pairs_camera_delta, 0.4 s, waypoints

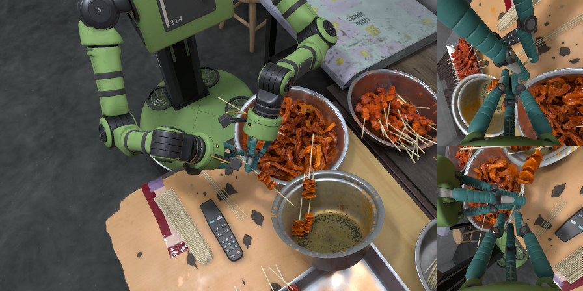R 46 31 895, 67 14 73, 12 95 -30, 20. L 79 53 892, -22 88 41, -55 -46 70, 6. Camera 1504, -8 -48 -87

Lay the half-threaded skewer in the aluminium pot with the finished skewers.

R: position x=-67 y=-17 z=-26 rotation rx=+0.4 ry=+2.6 rz=+4.7 | L: position x=+7 y=+13 z=-9 rotation rx=-0.8 ry=-2.6 rz=-3.9 grip=-6
